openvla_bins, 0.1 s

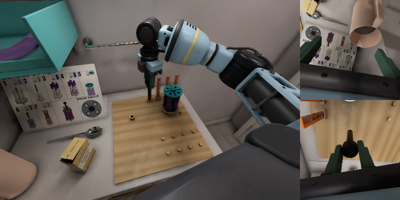R -3 -73 524, -1 70 71, 52 61 -60, 30. L -421 114 167, -16 36 92, -93 26 -26, 110. Base. Camera 560, 0 -70 -71

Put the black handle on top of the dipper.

134 123 125 128 105 103 59 128 128 128 128 128 128 255 128 128 128
